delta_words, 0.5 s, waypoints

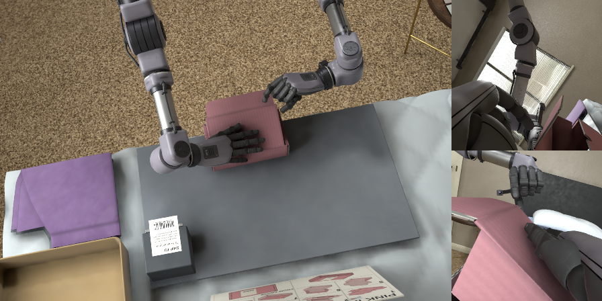R -118 1465 822, 30 86 42, 94 -35 4, 30, tips 56 104 75, 30 144 97, 5 154 102, -20 144 99, -37 90 109. L 18 1372 897, -64 63 -43, 70 71 -1, 32, tips 15 -14 124, 23 -78 125, 5 -43 74, -11 -40 66, -27 -38 60. Base. Camera 2216, -8 87 48, 100 9 0

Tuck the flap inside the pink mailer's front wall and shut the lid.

R down 1 away 1 tipaway 0t500500500i500500500m500500500r500501499l499503499 L right 1 up 11 away 64 tipaway 3 open 1i500499500m500500501r500500501l500500501
